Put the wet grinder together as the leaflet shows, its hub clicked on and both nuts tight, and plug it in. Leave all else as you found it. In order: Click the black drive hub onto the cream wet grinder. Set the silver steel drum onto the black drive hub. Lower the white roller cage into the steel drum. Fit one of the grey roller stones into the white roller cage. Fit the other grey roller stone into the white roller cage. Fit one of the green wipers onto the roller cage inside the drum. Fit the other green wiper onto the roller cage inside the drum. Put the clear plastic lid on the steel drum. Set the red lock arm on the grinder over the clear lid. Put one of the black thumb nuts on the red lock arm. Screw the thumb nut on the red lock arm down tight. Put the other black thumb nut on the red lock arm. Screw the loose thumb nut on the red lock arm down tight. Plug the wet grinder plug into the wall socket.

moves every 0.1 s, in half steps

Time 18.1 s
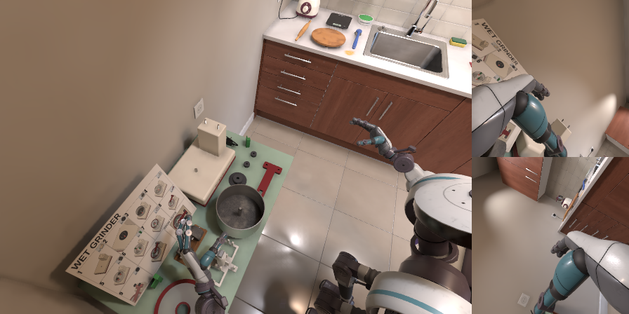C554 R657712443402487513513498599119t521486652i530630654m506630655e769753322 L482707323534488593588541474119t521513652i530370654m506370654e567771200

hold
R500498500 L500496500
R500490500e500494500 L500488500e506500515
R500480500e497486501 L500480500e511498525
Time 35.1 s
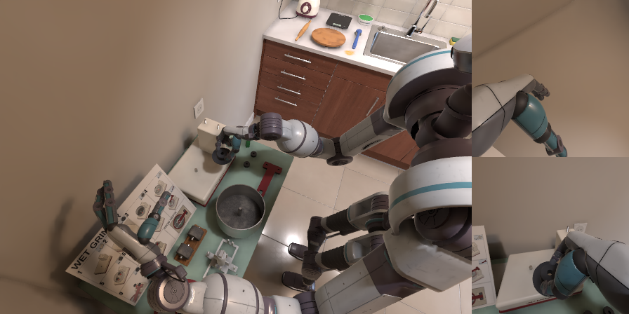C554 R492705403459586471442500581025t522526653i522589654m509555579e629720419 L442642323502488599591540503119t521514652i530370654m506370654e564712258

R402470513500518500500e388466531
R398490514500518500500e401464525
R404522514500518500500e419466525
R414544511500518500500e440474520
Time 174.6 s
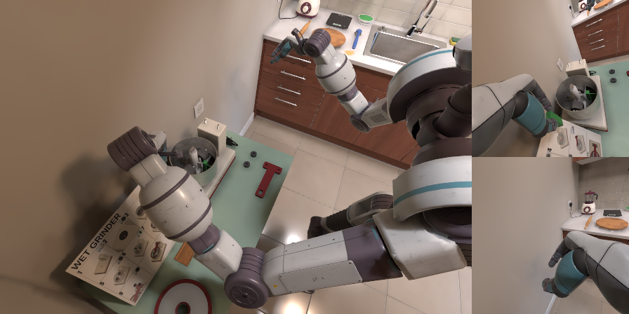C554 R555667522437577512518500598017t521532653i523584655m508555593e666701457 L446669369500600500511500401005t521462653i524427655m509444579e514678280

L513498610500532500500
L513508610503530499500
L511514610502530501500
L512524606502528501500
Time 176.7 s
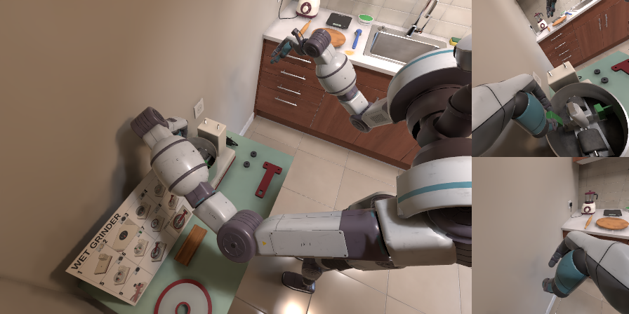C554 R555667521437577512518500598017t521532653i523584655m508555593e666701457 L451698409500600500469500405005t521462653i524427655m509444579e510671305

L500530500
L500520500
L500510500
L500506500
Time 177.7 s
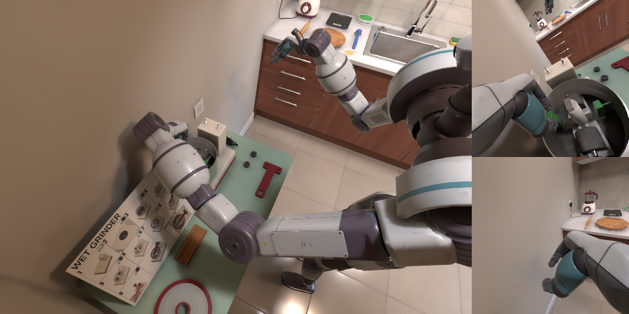C554 R555667522437577512518500598017t521532653i523584655m508555593e666701457 L452703409500600500469500405005t521462653i524427655m509444579e512673305

L502510501
L500510500
L500510500
L500512500
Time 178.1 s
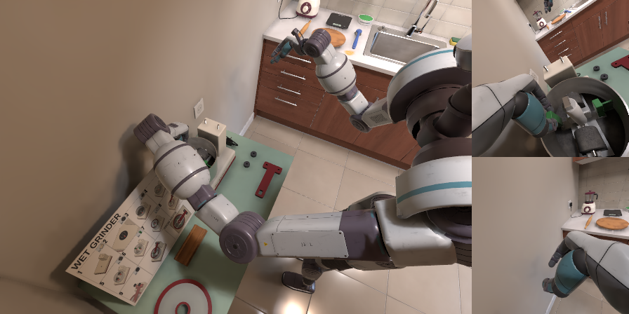C554 R555667522437577512518500598017t521532653i523584655m508555593e666701457 L452705409500600500469500405005t521462653i524427655m509444579e512673305

L500514500
L500512500
L500512500
L500512500
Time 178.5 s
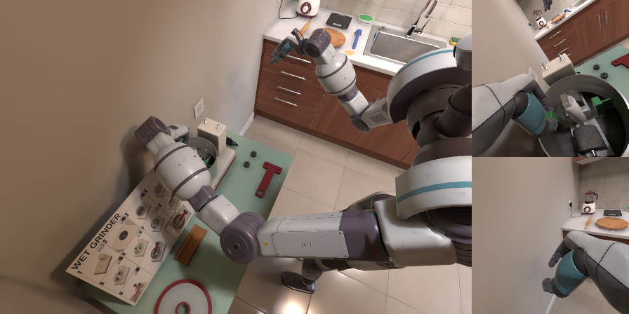C554 R555667522437577512518500598017t521532653i523584655m508555593e666701457 L452708409500600500469500405005t521462653i524427655m509444579e513674305

L502512501t503483495
L502510501
L500510500
L500510500
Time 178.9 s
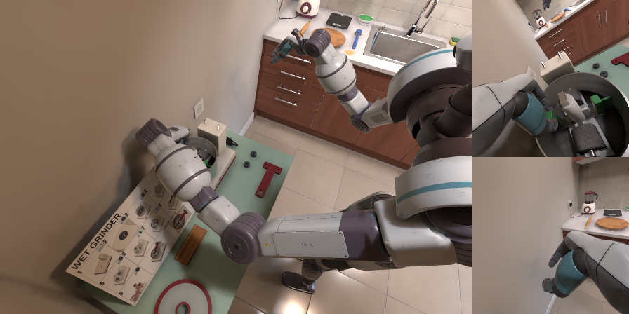C554 R555667522437577512518500598017t521532653i523584655m508555593e666701457 L452710409500600500469500405005t522462653i524427655m509444579e513675305

L500510500
L500510500
L499508502
L499506502
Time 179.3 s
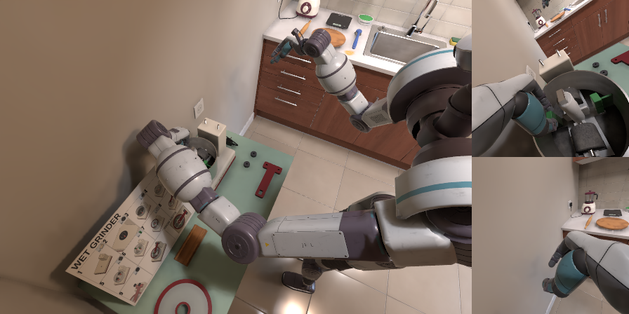C554 R555667522437577512518500598017t521532653i523584655m508555593e666701457 L452712409500600500469500405005t522462653i524427655m509444579e514676306

L500506500
L500506500
L500508500
L500500500
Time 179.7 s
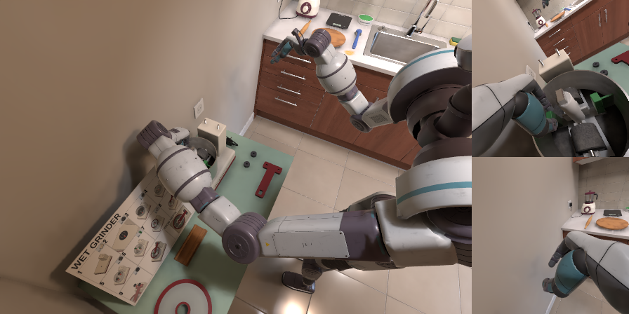C554 R555667521437577512518500598017t521532653i523584655m508555593e666701457 L452712409500600500469500405005t522462653i524427655m509444579e514676306

hold
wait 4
Lt502489497i502512496
Lt500497499i500503499
Lt500501500i500499500
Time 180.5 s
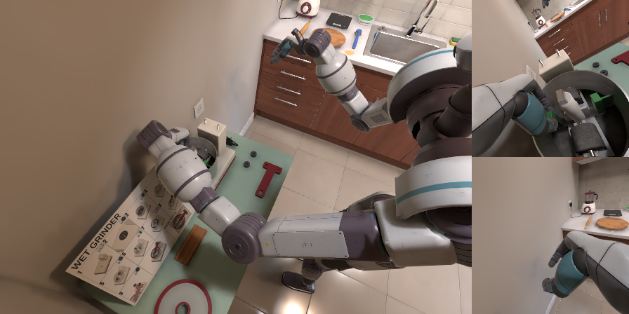C554 R555667522437577512518500598017t521532653i523584655m508555593e666701457 L452712409500600500469500405007t522463653i524427655m509444579e514676306

hold
Lt500501500i500499500
hold
Lt500504500i499497500
Lt500507500i498490499m500501505
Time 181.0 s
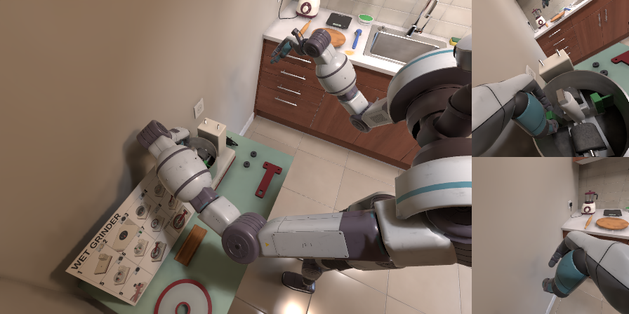C554 R555667522437577512518500598017t521532653i523584655m508555593e666701457 L452712409500600500469500405011t521466653i524424655m509444579e514676306

Li499490499
Lt500503500i499494500m500501510
Lt500499500m500500506
Lt500497500m500499505
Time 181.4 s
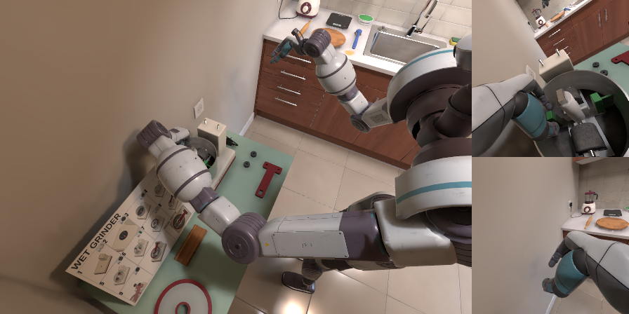C554 R555667522437577512518500598017t521532653i523584655m508555593e666701457 L452712409500600500469500405018t521470653i523416655m509446588e514676306

Li500501500m499500503
Lm499500503
hold
Lm500500502
Lm500500502
L500494500t500503500i500498499
L500470500t500506500i499495499
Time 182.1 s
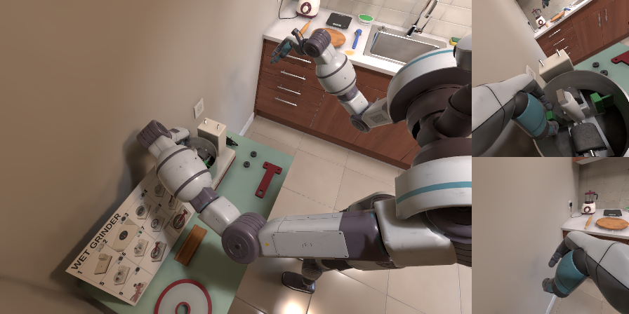C554 R555667522437577512518500598017t521532653i523584655m508555593e666701457 L452712409500600500469500405016t521468653i523416655m508446593e514676306

L499444497t500509500i499491500
L499420489503492499500t500511500i499489500
L503416473506482496500t500511500i499489500
L506424445508472494500t500512500i499489500
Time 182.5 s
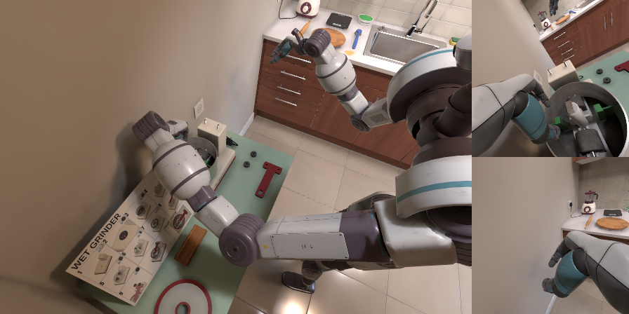C554 R555667522437577512518500598017t521532653i523584655m508555593e666701457 L452697407501600502475502403034t521479653i522404654m508446593e512674302

L508440420508466494500t500509500i500491500
L509458406508462494500
L510470404509462492500
L511482406509464492500
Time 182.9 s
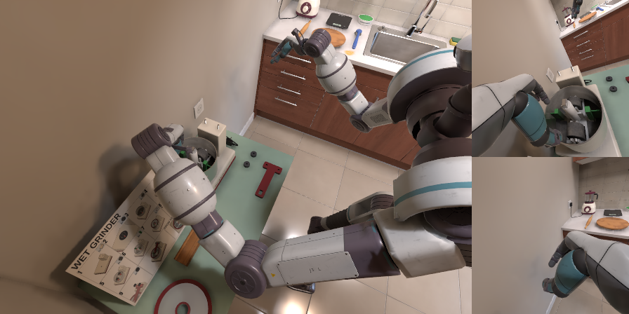C554 R555667521437576512518500598017t521532653i523584655m508555593e666701457 L454687392502600508498508400046t521488653i522396654m508446593e517681283

L510488408509464492500
L510494410508464494500
L510498410506462494500
L511502411507464492500
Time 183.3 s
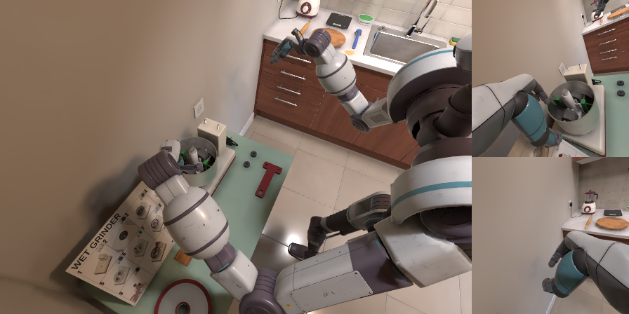C554 R555667522437576512518500598017t521532653i523584655m508555593e666701457 L456684371504599516528514405047t521488653i522396654m508446593e526688265

L511504413508464494500
L509508417508464494500e562532435
L511510419508464494500e564530442
L511512419508464494500e566526444
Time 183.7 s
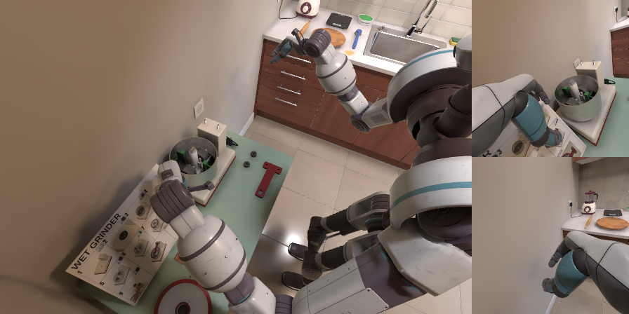C554 R555667522437576512518500598017t521532653i523584655m508555593e666701457 L458685353503597524553519417047t521488653i522396654m508446593e539695251

L511512419508464494500e569524447
L511516419506464494500
L509518423506462494500
L511522424508462494500
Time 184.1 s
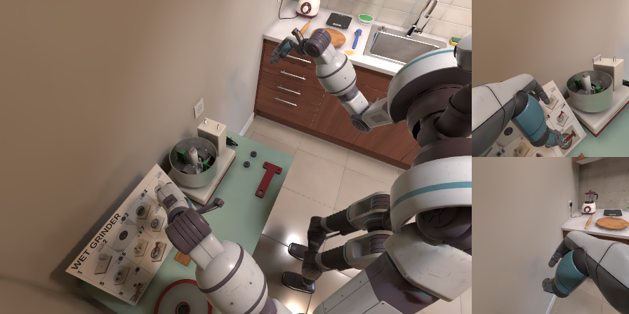C554 R555667521437576512518500598017t521532653i523584655m508555593e666701457 L460688338500596529572520433047t521488653i522396654m508446593e554700240

L511522424508464494500
L511524424506464494500
L511526425506464496500e575526490
L510530427508464496500
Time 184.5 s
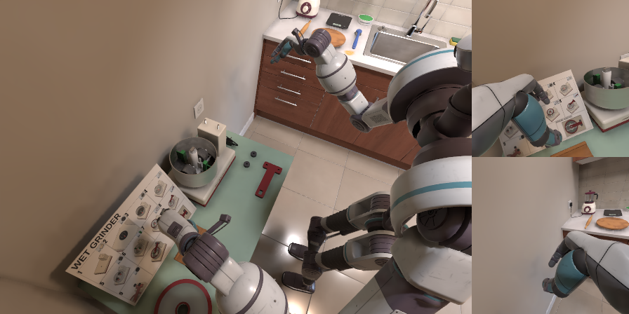C554 R555667522437576512518500598017t521532653i523584655m508555593e666701457 L462692322495594535588520456047t521488653i522395654m508446593e570705235

L510532427508464494500
L510534427506464494500
L512536428506462494500
L511540430506462494500
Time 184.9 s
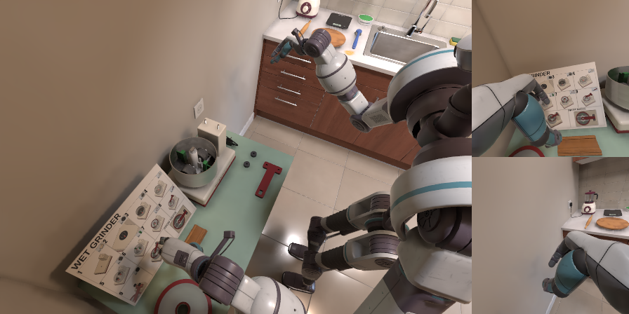C554 R555667522437576512518500598017t521532653i523584655m508555593e666701457 L464699304488591539597518486047t521488653i522395654m508446593e587710236

L511542430506464494500
L509544431506464496500
L509548431506462496500
L511552432508462494500
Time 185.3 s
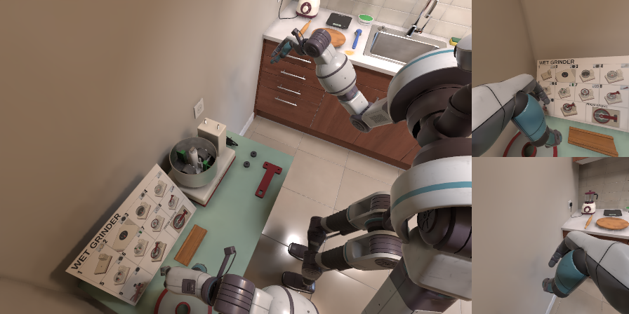C554 R555667522437577512518500598017t521532653i523584655m508555593e666701457 L466708289481589540598515514047t521488653i522395654m508446593e601714241

L511556432508462494500
L510562434506464494500
L509566436506464494500
L509572437506462494500e544516551
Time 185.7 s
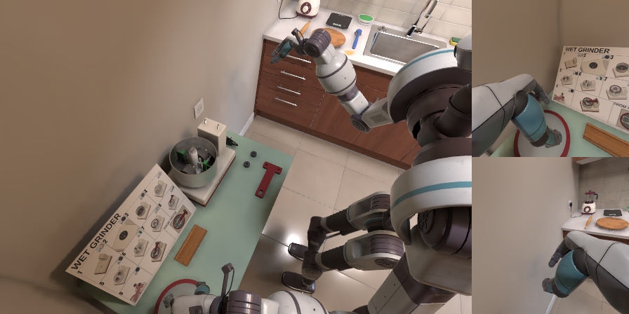C554 R555667522437577512518500598017t521532653i523584655m508555593e666701457 L468720275474588540591508540047t521488653i522395654m508446593e612718250

L509574442506464494500e540506524
L509572448506468496500e534498499
L507566456505472498500e527494488
L505558466503476497500e518500504
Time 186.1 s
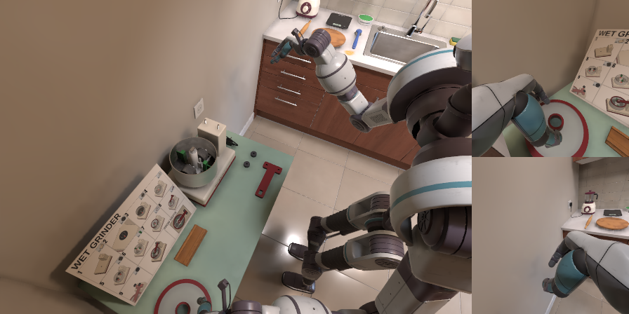C554 R555668522437577512518500598017t521532653i523584655m508555593e666701457 L470735263468587538579503561047t521488653i522395654m508446593e620718251

L502542475503482497500e509504518
L503530486501488498500e508502509
L501516492500494500500e504498495
L501510496e503498492
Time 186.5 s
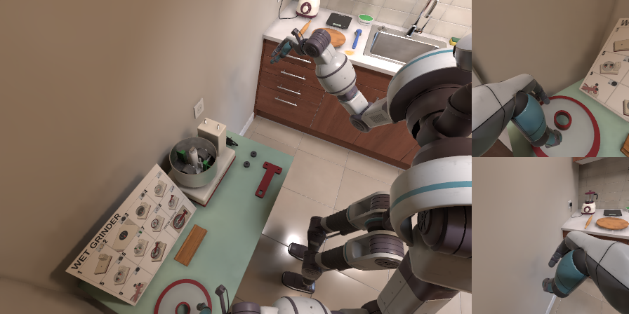C554 R555667522437577512518500598017t521532653i523584655m508555593e666701457 L470741259465586536573501568047t521488653i522395654m508446593e622718252

hold
hold
hold
hold
L497502503
